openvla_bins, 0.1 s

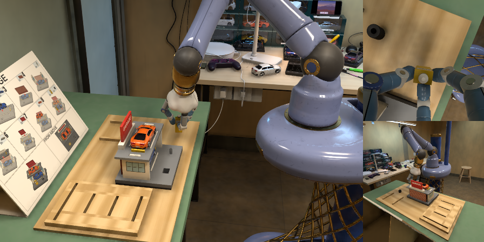R -6 6 1258, -8 64 77, 94 30 -15, 14, tips 0 -20 146, 13 11 146, -7 4 142. Base. Camera 684, 0 -87 -49

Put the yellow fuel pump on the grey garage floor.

127 124 115 128 115 122 0 128 128 128 128 128 128 128 128 128 128 128 128
